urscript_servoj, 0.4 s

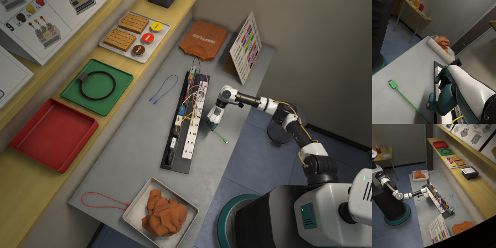R joints 10 69 74 114 -83 -83, 393 -512 105, 12 16 -98, 41 89 19, 15, tips 18 26 106, 17 68 107, 6 44 74, -10 40 66, -22 39 60. Torso joints 366. Base. Camera 560 107 1352, 0 -45 -89, -100 -3 2
servoj([0.1816, 1.1998, 1.2844, 1.9946, -1.4497, -1.4527])
rq_move(216)
set_thumb([0.018, 0.026, 0.106])
set_index([0.017, 0.068, 0.107])
set_middle([0.006, 0.044, 0.074])
set_ring([-0.010, 0.040, 0.066])
set_little([-0.022, 0.039, 0.060])
set_torso([0.366])
set_base([0.000, 0.000, 0.0000])

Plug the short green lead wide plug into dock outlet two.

servoj([0.0674, 1.1698, 1.3171, 1.9607, -1.4921, -1.0667])
set_thumb([0.017, 0.027, 0.106])
set_ring([-0.010, 0.041, 0.066])
set_base([0.000, 0.000, -0.0001])
